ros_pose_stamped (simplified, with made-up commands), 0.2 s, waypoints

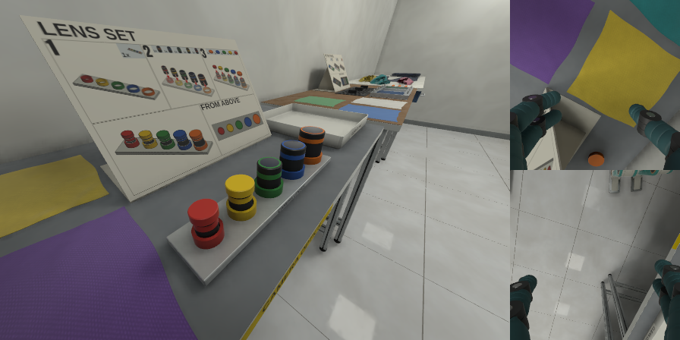R 412 -295 256, 1 0 -100, 0 100 0, 126, tips 0 -75 146, 12 74 147, -12 74 147. L 260 446 213, 1 0 -100, -13 99 -1, 76, tips 0 47 146, 12 -46 146, -12 -45 147. Base. Head 20 32. Camera 189 31 210, 80 29 -53, 34 -94 0
right_pose: {position: {x: 0.4117, y: -0.2951, z: 0.2557}, orientation: {x: -0.001, y: 1.000, z: 0.000, w: 0.004}}
right_gripper: {position: 0.1261}
right_thumb: {thumb_x: 0.0000, thumb_y: -0.0749, thumb_z: 0.1456}
right_index: {index_x: 0.0115, index_y: 0.0736, index_z: 0.1467}
right_middle: {middle_x: -0.0115, middle_y: 0.0736, middle_z: 0.1467}
left_pose: {position: {x: 0.2600, y: 0.4461, z: 0.2127}, orientation: {x: -0.065, y: 0.998, z: -0.003, w: 0.002}}
left_gripper: {position: 0.0756}
left_thumb: {thumb_x: 0.0000, thumb_y: 0.0471, thumb_z: 0.1455}
left_index: {index_x: 0.0115, index_y: -0.0458, index_z: 0.1464}
left_middle: {middle_x: -0.0115, middle_y: -0.0454, middle_z: 0.1468}
base: {forward: 0.0000, left: 0.0000, turn_left: 0.000}
head: {pan: 0.348, tilt: 0.559}

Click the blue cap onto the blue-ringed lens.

right_pose: {position: {x: 0.4113, y: -0.2950, z: 0.2547}, orientation: {x: 0.000, y: 1.000, z: 0.000, w: 0.001}}
left_pose: {position: {x: 0.2463, y: 0.4837, z: 0.2027}, orientation: {x: -0.113, y: 0.994, z: -0.003, w: 0.002}}
left_gripper: {position: 0.0762}
left_thumb: {thumb_x: 0.0000, thumb_y: 0.0474, thumb_z: 0.1455}
left_index: {index_x: 0.0115, index_y: -0.0462, index_z: 0.1463}
left_middle: {middle_x: -0.0115, middle_y: -0.0458, middle_z: 0.1468}
base: {forward: 0.0004, left: -0.0005, turn_left: -0.001}
head: {pan: 0.346, tilt: 0.558}
